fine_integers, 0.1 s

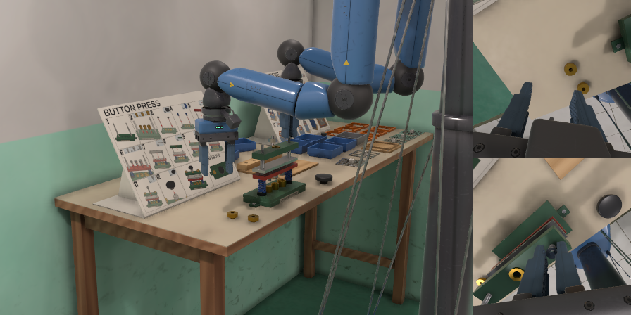R 359 -55 169, 0 0 -100, -53 -85 0, 15. L 387 259 132, 0 0 -100, -62 -78 0, 52. Base. Camera -395 1359 502, 53 -81 -25, -83 -55 0
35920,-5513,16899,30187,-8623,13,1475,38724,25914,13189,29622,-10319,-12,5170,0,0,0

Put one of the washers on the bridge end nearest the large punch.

35898,-5459,15741,30195,-8622,35,794,38699,25914,13201,29622,-10320,-8,5170,0,-7,-1
